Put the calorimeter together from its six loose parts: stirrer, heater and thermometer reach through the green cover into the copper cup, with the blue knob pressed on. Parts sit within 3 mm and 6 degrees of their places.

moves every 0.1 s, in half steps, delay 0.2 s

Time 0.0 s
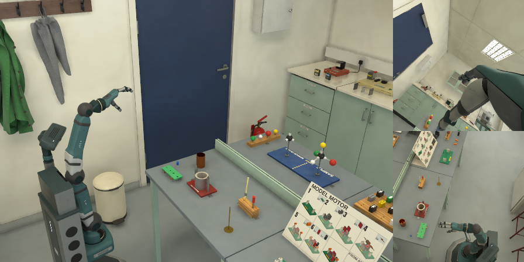C528 R403697712558554561545416531096t515488623i521606624m504606625e343778652

hold
R500498500
R500494500e500494500
R500486500e498486499
R500478500e497476497
R500472500e498470499
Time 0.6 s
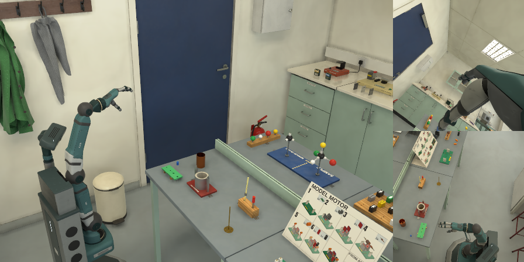C528 R403696712558554561545416531096t515488623i521606624m504606625e344778652

R500464500e498464499
R500458500e500458500
R502452501e506454505
R500446500e517452516
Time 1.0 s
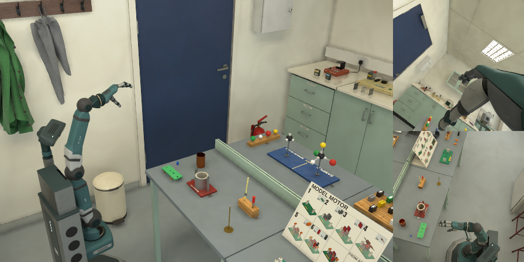C528 R403690712558554561545416531096t515488623i521606624m504606625e344772652

R500444500e519452517
R500450500e511454509
R500454500e502456501
R500456500e497456497
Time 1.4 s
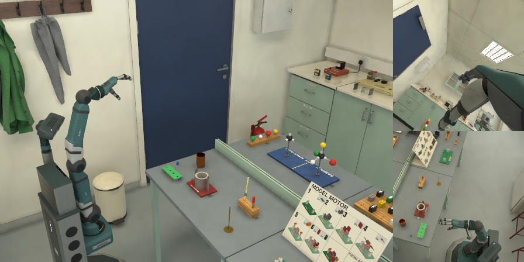C528 R403679712558554561545416531096t515488623i521606624m504606625e346763654

R502456501e495456496
R500456500e496456498
R500454500e503456503
R500456500e500456500
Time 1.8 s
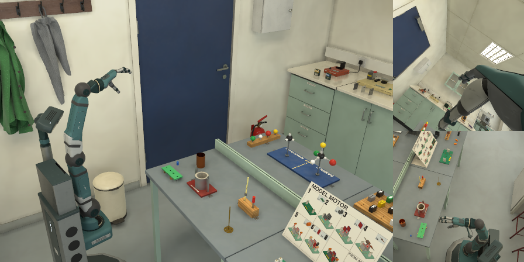C528 R403670712558554561545416531096t515488623i521606624m504606625e346753654

R500456500e502456501
R499456497e498456499
R500458500e497456497
R500458500e495458496
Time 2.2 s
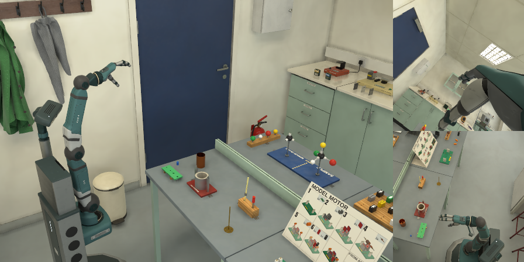C528 R403661712558554561545416531096t515488623i521606624m504606625e347744655

R500458500e495456496
R500454500e502456501
R500454500e502456501
R500456500e498456499
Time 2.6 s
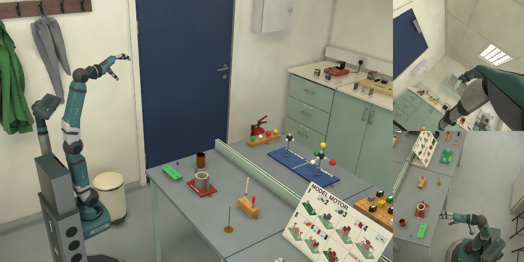C528 R403652712558554561545416531096t515488623i521606624m504606625e346736654

R500456500e502456501
R500456500e502456501
R502458501e498456499
R500456500e502456501
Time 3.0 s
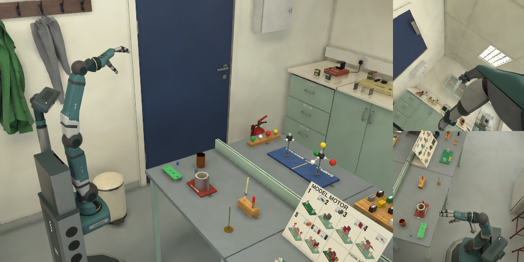C528 R403643712558554561545416531096t515488623i521606624m504606625e346726654

R498456499e500456500
R502458501e495458496
R500458500e495456496
R501456498e500456500
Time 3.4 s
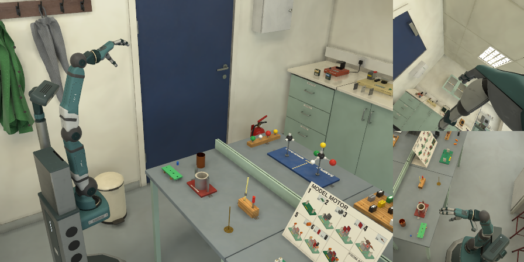C528 R403634712558554561545416531096t515488623i521606624m504606625e347718655

R500454500e502456501
R500454500e503454503
R500456500e500456500
R500456500e500456500
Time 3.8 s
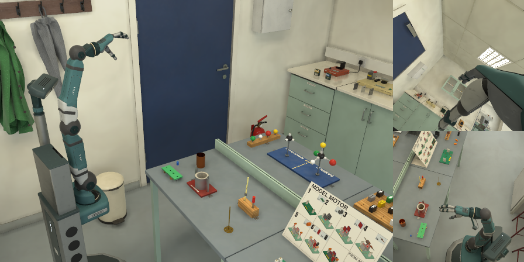C528 R403625712558554561545416531096t515488623i521606624m504606625e346709654

R500456500e498456499
R500456500e498456499
R500458500e497456497
R500456500e500456500
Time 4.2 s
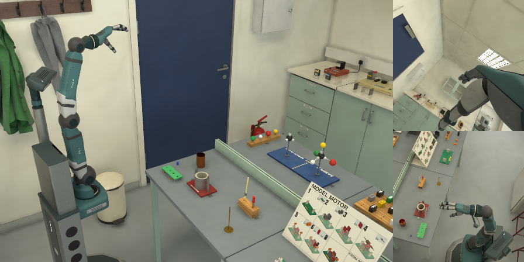C528 R403616712558554561545416531096t515488623i521606624m504606625e346700654

R500456500e497456497
R500462500e488458488
R500470500e477460479
R499476497e484470486
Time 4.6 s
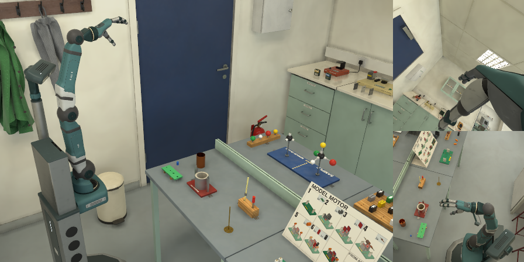C528 R403607712558554561545416531096t515488623i521606624m504606625e346691654

R500482500e495482496
R502492501e501492503
hold
hold
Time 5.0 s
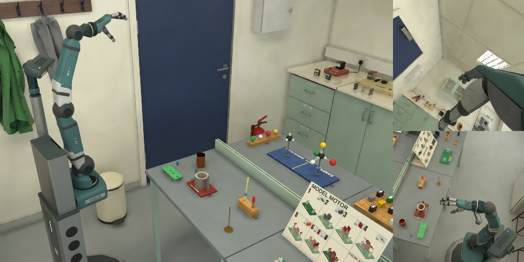C528 R403603712558554561545416531096t515488623i521606624m504606625e343684651

hold
B500500496
B501500490
B502500482
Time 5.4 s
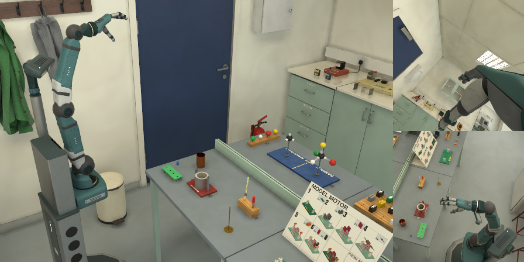C528 R403603712559554561545416531096t515488623i521606624m504606625e343684651

B502500474
B503500467
B504500460
B504500454
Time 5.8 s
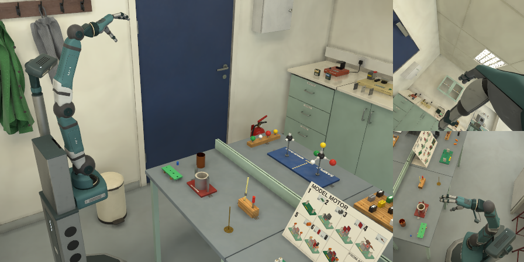C528 R407603709562554557547416529096t515488623i521606624m504606625e344684652

B504500448
R501500498 B505500442
B506500436
B506500431
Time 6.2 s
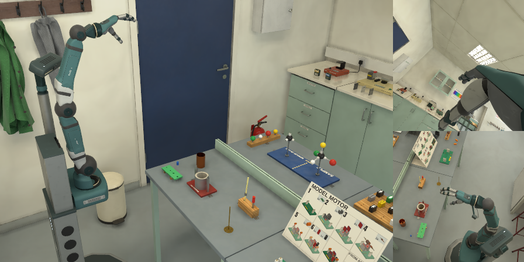C528 R416603701569554548550416522096t515488623i521606624m504606625e345684652

B507500427
R499498497 B507500423
R501498498500500500500 B508499419
B508499416
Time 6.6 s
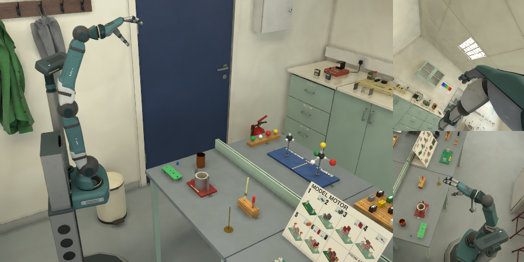C528 R426603686577554534553416512096t515488623i521606624m504606625e347684653

B508499413
B507499412
B508499410
B508499410
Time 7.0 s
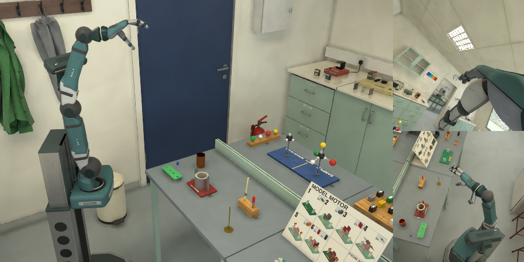C528 R435603667583554514555416498096t515488623i521606624m504606625e351684653

B508499410
B508499411
B508499412
B508499414
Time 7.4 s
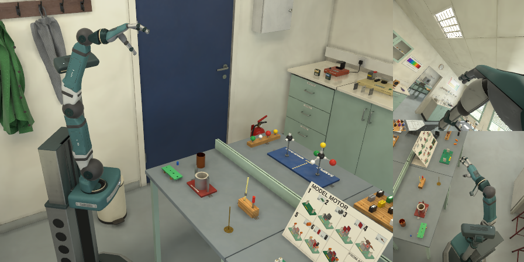C528 R439603644584554492553416485096t515488623i521606624m504606625e354684653

B508499417
B507499420
B507499423
B506499427
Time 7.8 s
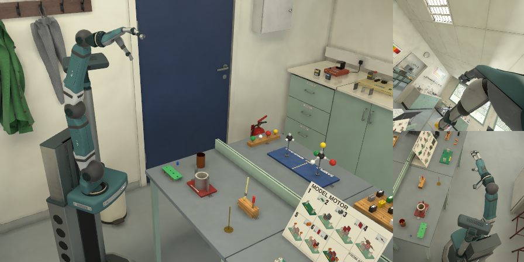C528 R437603623580554472547416472096t515488623i521606624m504606625e357684652

B506499432
B505499437
B505499443
R500500500 B505500449
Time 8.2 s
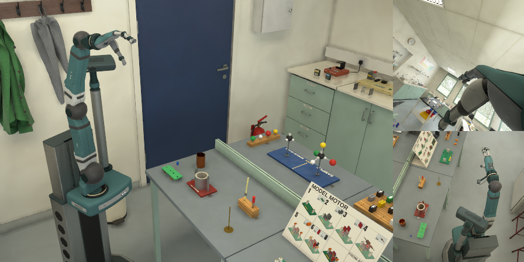C528 R431603605572554457541416463096t515488623i521606624m504606625e359684650

B504500455
B503500461
B503500467
B502500474
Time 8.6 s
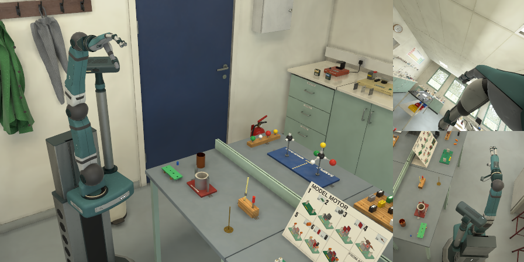C528 R426603594565554447535416458096t515488623i521606624m504606625e360684648

B502500482
R501500503 B501500490
R499500502
hold
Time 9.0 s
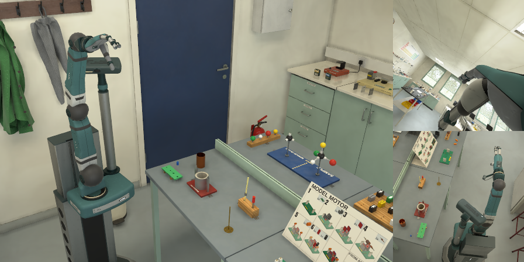C528 R422603589562554443532416456096t515488623i521606624m504606625e360684648

hold
hold
hold
hold
Ri501500500
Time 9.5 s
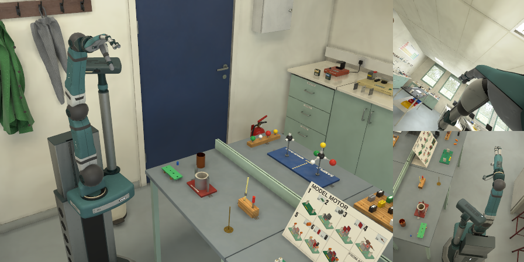C528 R422603589562554443532416456096t515488623i521606624m504606625e360684648

Rm501500500
Ri502500500m502500500
Rm502500500
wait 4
R517512501503494503500t500509501i501488501m500491500
R537528501504488506500t500511501i501486501m500488500
R565546503507482510500t500510501i500492500m500488500
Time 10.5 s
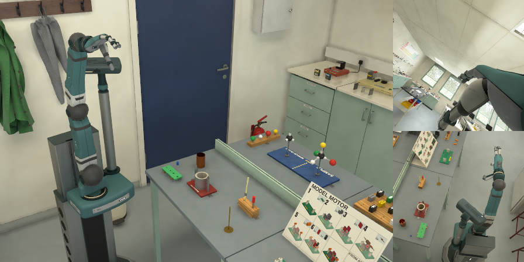C528 R422603589562554443532416456096t515488623i523605624m506606625e360684648

R584558509510476511500t500505500i500496500m500495500
R599568518511472514500i500499500m501500500
R607572526511470516500t500506500i500496500m500499500
R608574537510470517500t500501500i499500500m500499500
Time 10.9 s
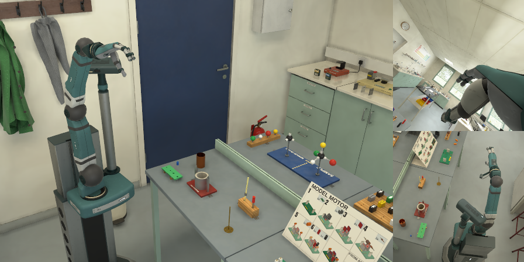C528 R436613590565562455544422456078t515500624i524593625m506594625e358684647

R607572545509470519500t500506500i500498500m500496500
R606572552507470518500t500499500i500501500m500498500
R605570560508470517500
R601570569508472517500t500498500
